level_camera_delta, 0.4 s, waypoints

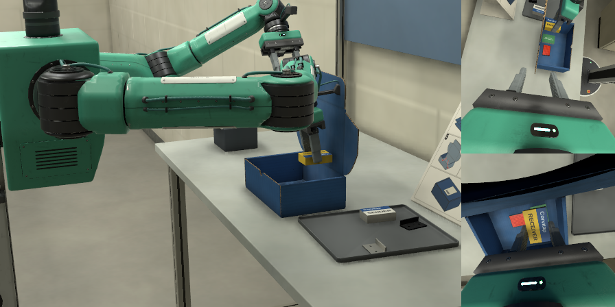R 182 478 1704, 17 98 6, 29 1 -96, 43. L 150 323 1971, 20 79 -58, -95 2 -31, 50. Base. Camera 602, -1 27 96, 100 3 0

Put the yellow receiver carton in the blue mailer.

R502580494501499500490 L500500500499500500500 B500500500
